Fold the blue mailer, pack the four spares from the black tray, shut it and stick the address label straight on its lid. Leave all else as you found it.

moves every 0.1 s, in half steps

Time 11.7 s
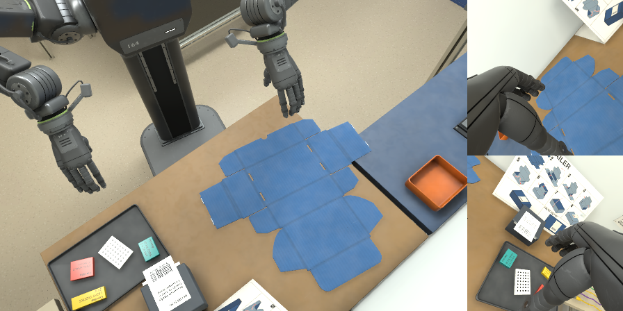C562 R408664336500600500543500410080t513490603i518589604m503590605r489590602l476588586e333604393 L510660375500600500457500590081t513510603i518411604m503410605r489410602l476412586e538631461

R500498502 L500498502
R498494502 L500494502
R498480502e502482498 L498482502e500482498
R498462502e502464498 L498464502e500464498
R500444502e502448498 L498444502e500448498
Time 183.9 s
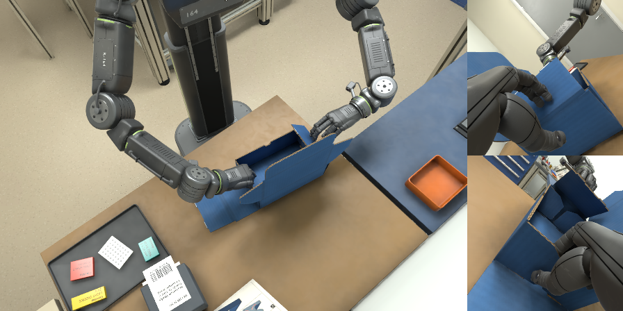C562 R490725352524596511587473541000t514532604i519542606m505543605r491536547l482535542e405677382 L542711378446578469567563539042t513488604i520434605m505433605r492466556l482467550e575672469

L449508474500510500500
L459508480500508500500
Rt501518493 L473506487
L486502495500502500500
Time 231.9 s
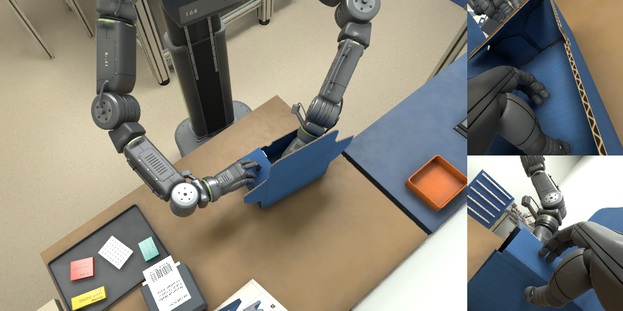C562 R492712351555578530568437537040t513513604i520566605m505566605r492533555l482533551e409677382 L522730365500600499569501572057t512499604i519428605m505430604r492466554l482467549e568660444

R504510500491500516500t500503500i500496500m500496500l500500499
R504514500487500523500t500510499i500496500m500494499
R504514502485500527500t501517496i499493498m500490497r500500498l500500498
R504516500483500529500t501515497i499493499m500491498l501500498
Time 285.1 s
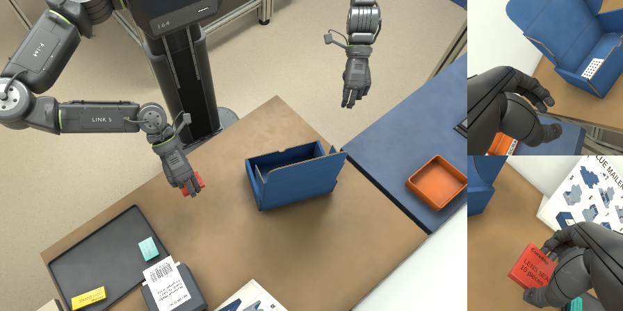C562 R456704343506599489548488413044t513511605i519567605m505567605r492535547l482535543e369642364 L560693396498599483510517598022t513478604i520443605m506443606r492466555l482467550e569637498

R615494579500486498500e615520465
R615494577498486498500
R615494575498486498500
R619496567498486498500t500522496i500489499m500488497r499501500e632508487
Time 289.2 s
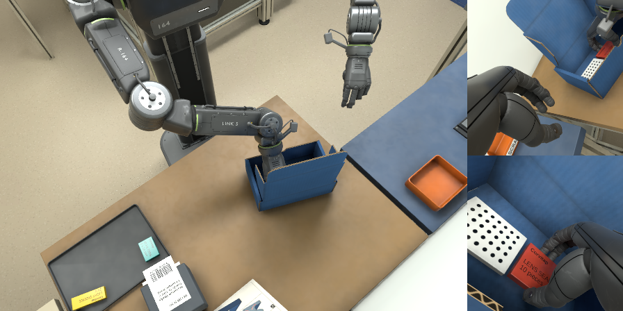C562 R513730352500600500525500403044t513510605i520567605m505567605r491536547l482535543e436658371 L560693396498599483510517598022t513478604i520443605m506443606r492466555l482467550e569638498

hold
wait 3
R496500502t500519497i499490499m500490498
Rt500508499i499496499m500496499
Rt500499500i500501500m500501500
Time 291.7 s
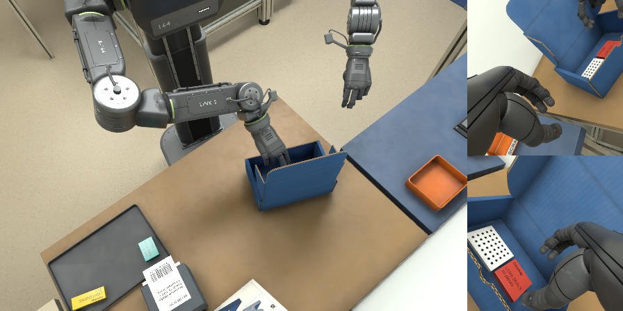C562 R509705359507599491558489419052t513507605i520572605m505571605r492533555l482533550e425641361 L560694396498599483510517598022t513478604i520443605m506443606r492466555l482467550e569638498

R400478542492480494500e409480474
R377486519496492496500e391484476
R367494487500502500500e383484483
R366498461502508502500e371486489
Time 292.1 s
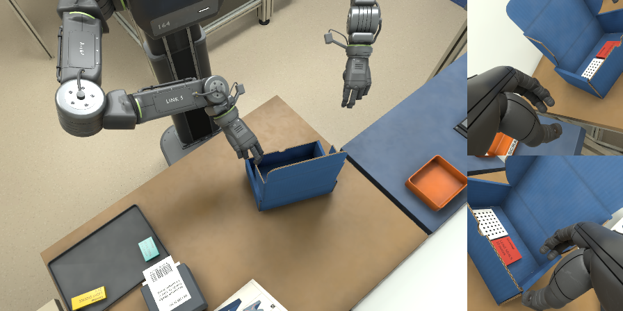C562 R491703362510599489561485422052t513507605i520572605m505571605r492533555l482533550e408638357 L560693396498599483510517598022t513478604i520443605m506443606r492466555l482467550e569638498

R373502441502510502500e374488499
R381504425502510502500e368492507
R386506415502510502500
R390508410502510502500
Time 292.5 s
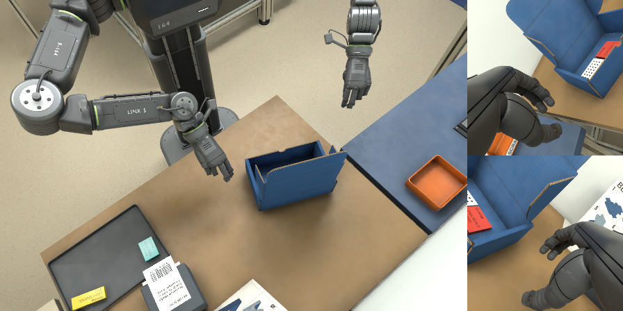C562 R472704350508599490557487419052t513507605i520572605m505571605r492533555l482533550e387637357 L560694396498599483510517598022t513478604i520443605m506443606r492466555l482467550e569637498

R390508408502510502500
R392506408502510502500e407488530
R392506408502510502500e415484532
R392506408502510502500e423486533
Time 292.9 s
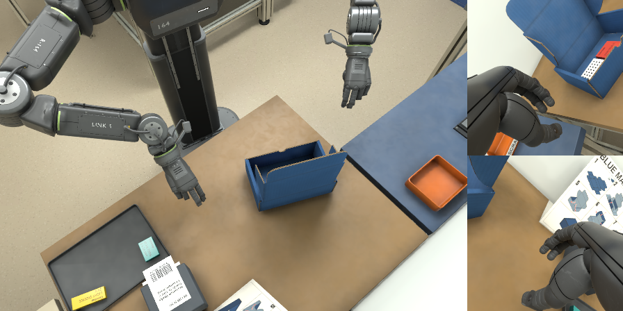C562 R454705335507599491553489416052t513507605i520572605m505571605r492533555l482533550e370635362 L560693396498599483510517598022t513478604i520443605m506443606r492466555l482467550e569637498

R392506408502510500500e431486533
R392506408500510500500
R392506408500510500500
R394506408500510502500
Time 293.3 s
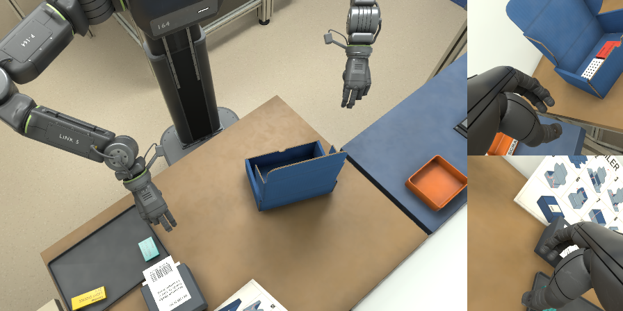C562 R437706320506599491549490413052t513507605i520572605m505571605r492533555l482533550e359633368 L560693396498599483510517598022t513478604i520443605m506443606r492466555l482467550e569638498

R394506408502512502500
R394506410502512502500e479488513
R392506410500510502500
R394504408500510502500
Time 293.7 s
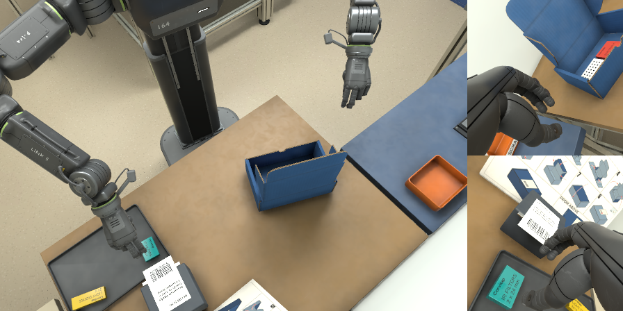C562 R419708305505600493544491410052t513507605i520572605m505571605r492533555l482533550e355632371 L560693396498599483510517598022t513478604i520443605m506443606r492466555l482467550e569638498

R394504408500510502500
R394504408500510500500e508510496
R394504408500510500500
R394506410500510502500
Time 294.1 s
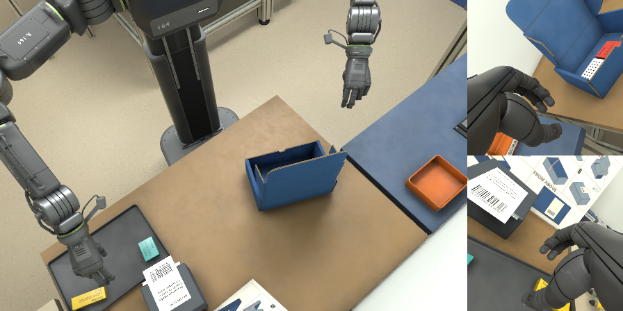C562 R402709289504600494539493408052t513507605i520572605m505571605r492533555l482533550e355632370 L560693396498599483510517598022t513478604i520443605m506443606r492466555l482467550e569638498

R398514412502510502500
R404528416504510504500
R429554437506508504500
R456580462510504506500
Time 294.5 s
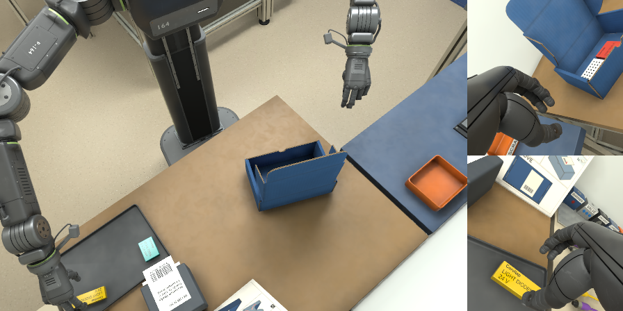C562 R388714276502600497534496406052t513507605i520572605m505571605r492533555l482533550e362640367 L560693396498599483510517598022t513478604i520443605m506443606r492466555l482467550e569638498

R481576485510502506500
R494550498
hold
hold
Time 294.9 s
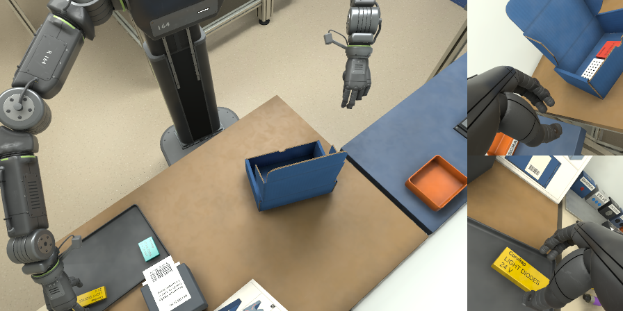C562 R386722275500600501534500406052t513507605i520572605m505571605r492533555l482533550e370648364 L560693396498599483510517598022t513478604i520443605m506443606r492466555l482467550e569638498

hold
hold
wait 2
R502498504
R502498506
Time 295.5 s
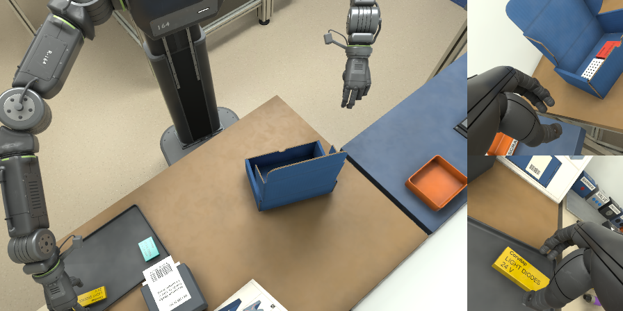C562 R386723275500600501534500406052t513507605i520572605m505571605r492533555l482533550e370648364 L560693396498599483510517598022t513478604i520443605m506443606r492466555l482467550e569638498

R502498506
hold
hold
hold
R506500502t500503500i500497500m500497500
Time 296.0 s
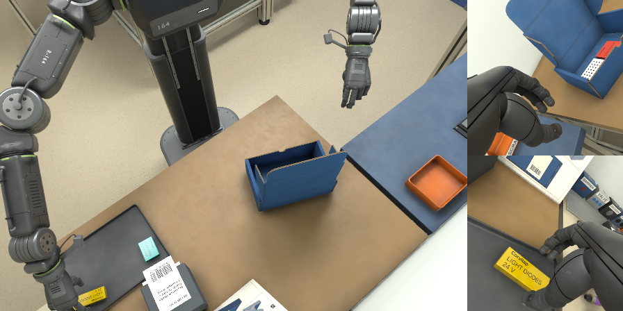C562 R387723276500600501534500406052t513507605i520572605m505571605r492533555l482533550e370648364 L560693396498599483510517598022t513478604i520443605m506443606r492466555l482467550e569638498

R510502502t500505500i500495500m500495500
R510514504i500495500
R506526504t500504500m500497500
R502532504t500509499i500495499m500496499l500500499
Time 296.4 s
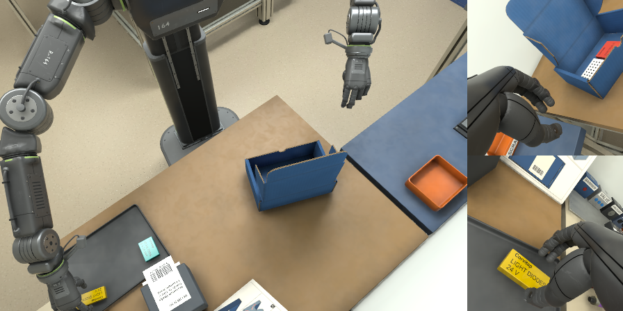C562 R388725276500600501534501406043t513511605i520567605m505567605r492533555l482533550e371649364 L560693396498599483510517598022t513478604i520443605m506443606r492466555l482467550e569638498

R502532502t500501500i500499500m500499500l501500500
R500522502t500507499i500496500m500496500
R500512502t500497500i500502500m500501500l500500501
Rt500498500i500501500m500501500
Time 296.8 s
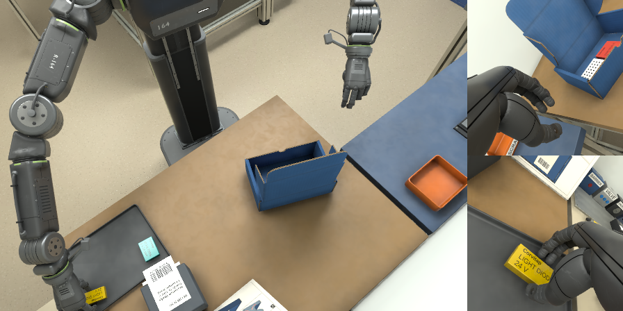C562 R388729276500600501534501406034t513517604i520563605m505564605r492533555l483533550e375653364 L560693396498599483510517598022t513478604i520443605m506443606r492466555l482467550e569638498

R500500504
hold
hold
hold
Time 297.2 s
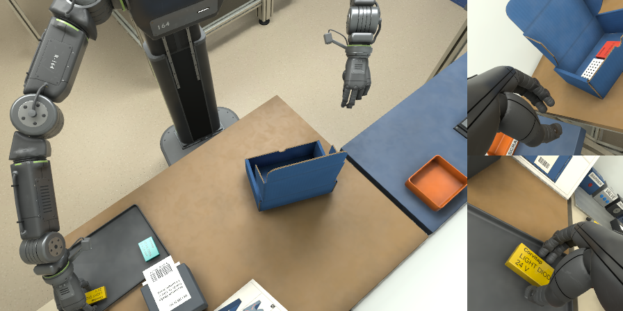C562 R388729276500600500534500406039t513513604i520565605m505566605r492533555l482533550e375654364 L560693396498599483510517598022t513478604i520443605m506443606r492466555l482467550e569638498

Rt500503500i500497500m500498500
Rt500508500i500492500m500492500
Rt500512500i500488500m500489500
Rt500511500i500488500m500489500
Rt500504500i500497500m500497500
